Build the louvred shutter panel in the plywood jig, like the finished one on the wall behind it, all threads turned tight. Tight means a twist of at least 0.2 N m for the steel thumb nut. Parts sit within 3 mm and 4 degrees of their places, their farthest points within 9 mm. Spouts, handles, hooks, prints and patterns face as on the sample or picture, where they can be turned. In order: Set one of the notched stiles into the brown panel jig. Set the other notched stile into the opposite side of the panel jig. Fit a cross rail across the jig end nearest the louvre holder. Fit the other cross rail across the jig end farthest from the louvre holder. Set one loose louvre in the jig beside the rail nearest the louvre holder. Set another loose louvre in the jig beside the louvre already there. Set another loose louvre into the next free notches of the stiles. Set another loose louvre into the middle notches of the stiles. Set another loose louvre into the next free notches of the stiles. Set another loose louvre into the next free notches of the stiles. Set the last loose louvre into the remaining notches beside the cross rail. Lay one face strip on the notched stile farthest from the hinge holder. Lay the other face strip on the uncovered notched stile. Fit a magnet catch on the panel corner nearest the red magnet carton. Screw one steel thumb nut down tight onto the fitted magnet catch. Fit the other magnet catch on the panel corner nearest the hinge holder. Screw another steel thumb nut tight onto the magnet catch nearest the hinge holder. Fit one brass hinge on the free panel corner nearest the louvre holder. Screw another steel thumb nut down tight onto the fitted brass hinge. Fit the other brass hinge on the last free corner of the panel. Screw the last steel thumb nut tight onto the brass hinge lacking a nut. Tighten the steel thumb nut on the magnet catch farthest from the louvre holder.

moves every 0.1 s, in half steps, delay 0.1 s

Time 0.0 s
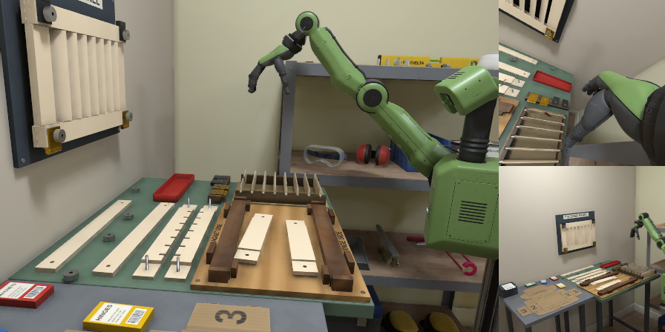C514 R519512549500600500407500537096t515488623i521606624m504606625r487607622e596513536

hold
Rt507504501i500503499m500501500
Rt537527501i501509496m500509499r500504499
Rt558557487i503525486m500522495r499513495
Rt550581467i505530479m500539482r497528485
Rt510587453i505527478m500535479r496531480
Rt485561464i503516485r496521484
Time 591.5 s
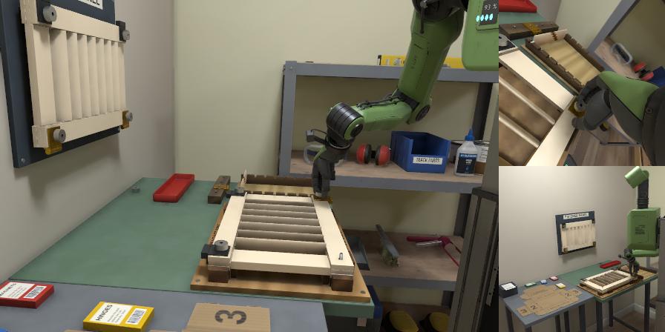C514 R555576492501600495494505600039t515520625i525575626m506575626r490540566e615517512

R525500493499506497500i499497499
R519500487498508499500i499496499
R511498480496508499500
R501498477496508499500i500496499m500501500
R493500475496506499500
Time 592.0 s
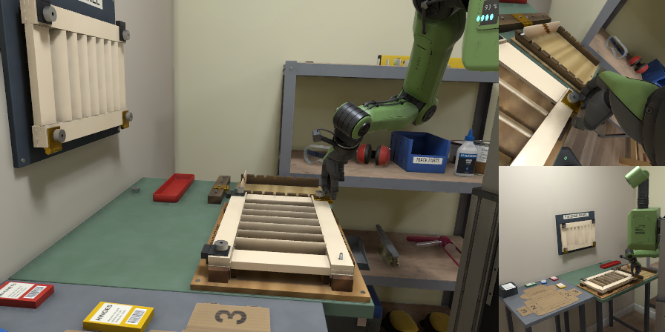C514 R560575489503600493500507600039t515520625i523576625m506573625r490540566e618517511

R484500478496502499500i500494499
R476498482496498501500
R473500487497496501500i501497500
R469502492497494501500
R470502497i502503501
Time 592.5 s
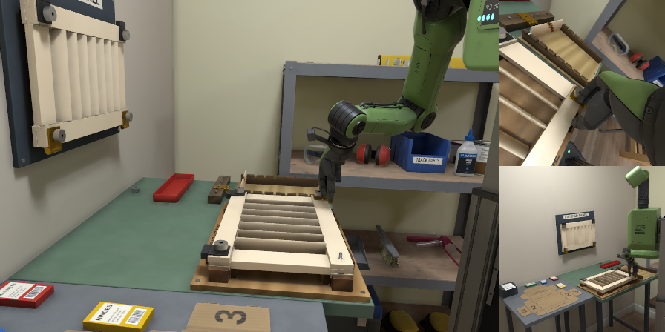C514 R556575485503599490501510600035t515520625i523567624m506574625r490540566e616522506

R473502500500496500500i502505502
R472502503502496501500i501505501
R470504507502496501500
R474506515504494501500i499501500m502507502
R483506520503492503500m502508503
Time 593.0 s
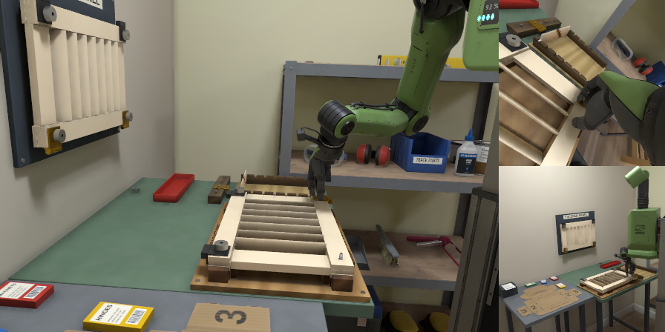C514 R549575485503600492498508600035t515521625i524573625m506568623r490540566e611524505

R496506524503492503500m501509503
R507504525504494501500m501509503
R516504522504496501500m500509503
R524504516m499506501
R526500510m499501500
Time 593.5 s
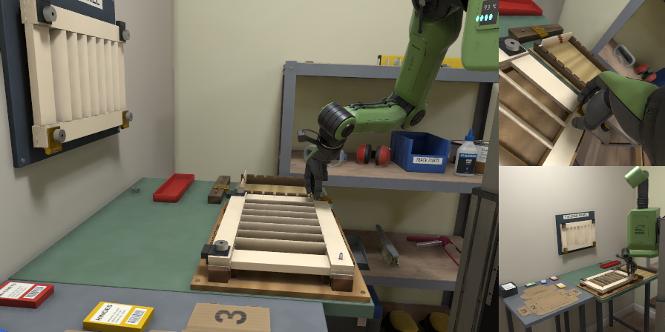C514 R550576491501600495493505600040t515521625i524573626m508578627r490540566e611520510

R523498505501502498500m499497499
R514500502501502498500m499495499
Rm500495499
Rm500497499
Rm500497499
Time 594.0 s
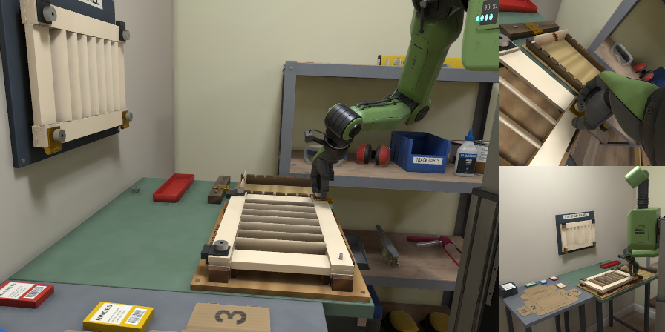C514 R554576492502600496494505600039t515520625i524574626m506576626r490540566e614517512

Ri500499499m500497499
hold
R503498499m500497499
R507498498
R511498499500502500500m500496499
R513500500i499498500
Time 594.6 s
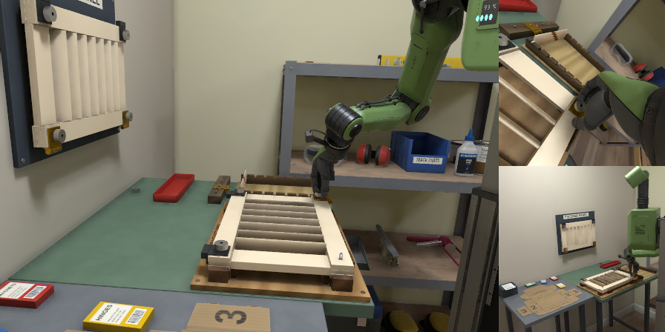C514 R554576492502600495494505600039t515520625i524574625m507575625r490540566e615517512

R515500499
R515500499500502500500
R511500497i499496500m500501500
R511498493498504499500i499495500m500502501
R509498490i499494500
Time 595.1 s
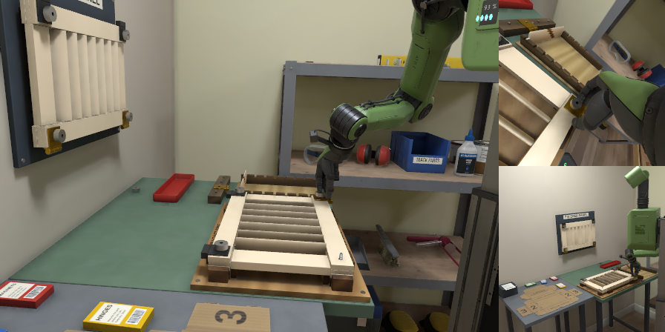C514 R557576492502600495495505600038t515520625i524576625m507571625r490540566e617516513

R507500490498504499500m500501500
R507500490498504499500i500494499
R506498489498504499500i500493499
R502498488
R496498486498502499500
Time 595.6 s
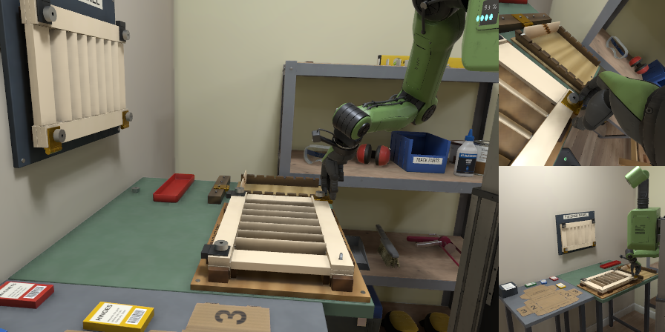C514 R560576490503600494499506600038t515520625i523575626m507573625r490540566e618517511

R492500485498502499500
R490500484497502501500i501495499
R492498487497502501500i501496499
R491498489498502499500
R488500492i501499499
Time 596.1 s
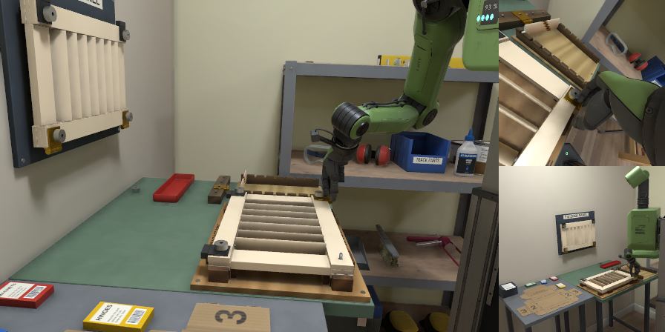C514 R560575487503600492502508600036t515520625i523570625m507573625r490540566e618520508

R485500493i501501500
R483500494499496502500i502503500
R484500497i502505501
R486500498499496502500i502507501
R486502498i502508502
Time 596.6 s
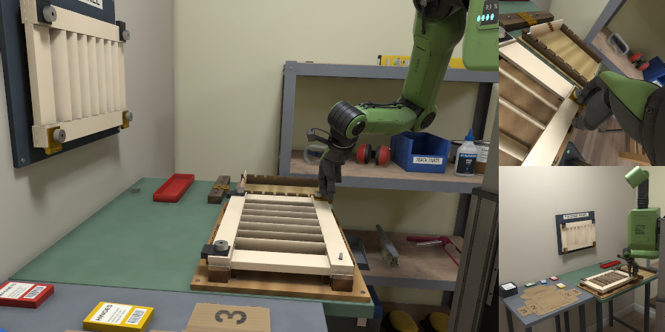C514 R557575485503600491502509600034t515521625i523566624m507573625r490540566e616522506

R484502497i502509502
R485502500500498500500i501510502
R485502501
R485502501500498500500i501509501m500503501
R485504501
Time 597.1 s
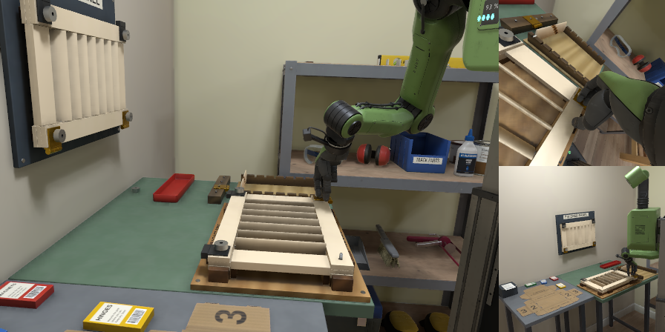C514 R554575484503600491500509600035t515521625i524571625m506570624r490540566e614523505

R487504502500498500500i500506501m501505502
R486504504499496502500i500501500m501507502
R487504508501496503500i499496500m501508503
R487504508i499495499m501510503
R487504508502498501500i499496499m501511503
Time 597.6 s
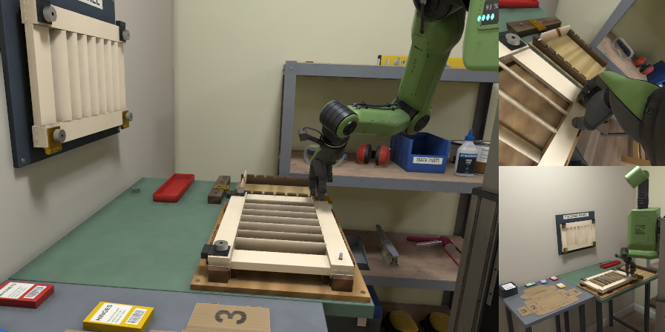C514 R551575485502600491498509600037t515521625i525577626m506568624r490540566e611523505

R489504509m502513504
R493504510502498501500m501513503
R498504514502496501500m501514503
R501506515502496501500m500513502
R504504514502496501500
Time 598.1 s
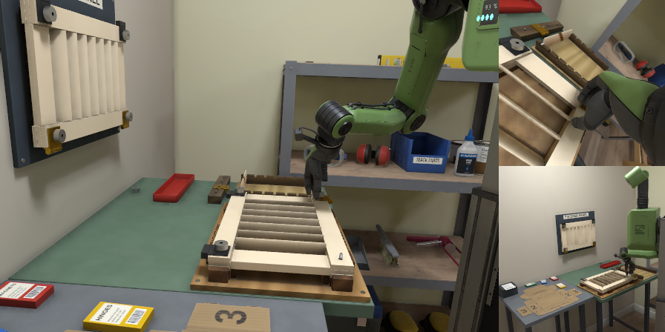C514 R548575487502600493496507600038t515521625i524573625m507573626r490540566e610523506

R504502514
R505502512502498501500m499501500
R506500508502498501500m499494499
R506500506m499492499
R509500505m500493499
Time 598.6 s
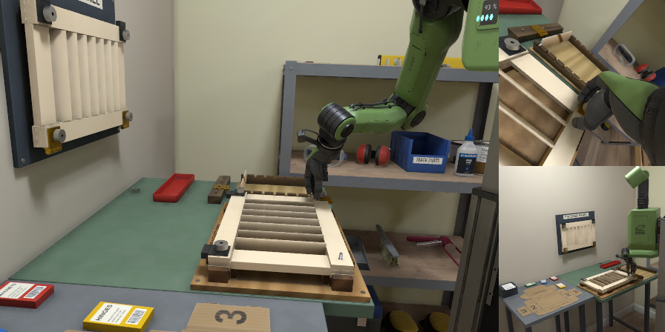C514 R549576490502600495493505600042t515520625i524573625m507581627r490540566e611520509

R511500506m500494499
R513500504m499494499
R514498502m499493498
R514498502
R515498500500502500500m499492498
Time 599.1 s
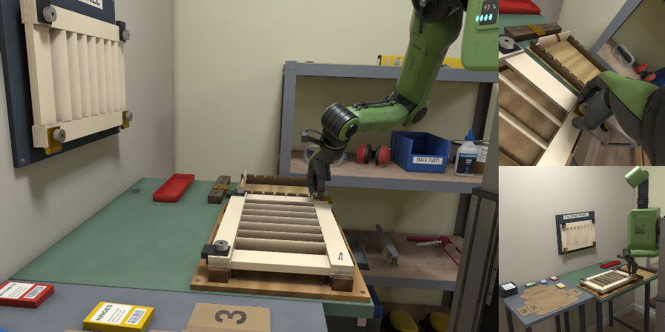C514 R552576492501600495493505600040t515520625i524573625m507577626r490540566e613518511

R515498499
R513500498m499492498
R513500500m499492498
R513500498501502498500
R512498495
